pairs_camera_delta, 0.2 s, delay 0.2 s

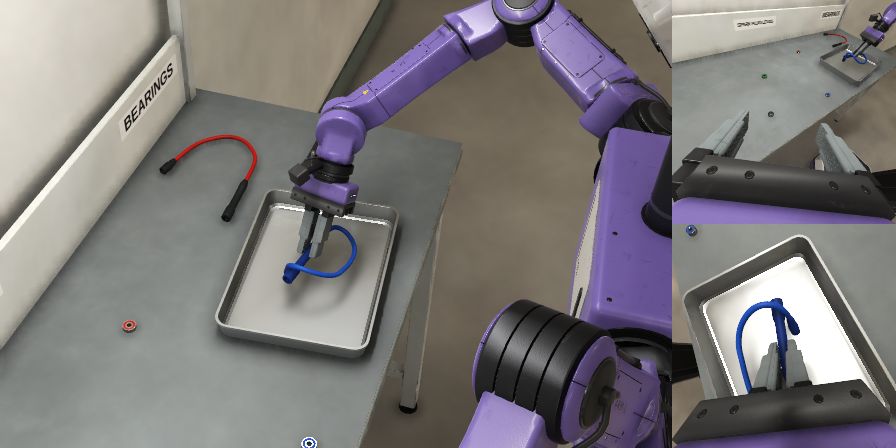R -42 39 1525, -26 93 27, -88 -34 33, 12. L -45 406 908, -46 -12 88, 86 -30 41, 94. Base. Camera 1985, 2 -73 -68

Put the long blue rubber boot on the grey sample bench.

R: position x=-7 y=+4 z=-17 rotation rx=-0.2 ry=+5.8 rz=+5.5 grip=-12 | L: position x=+0 y=+0 z=+0 | base forward=+0 left=+0 turn_left=+0.0
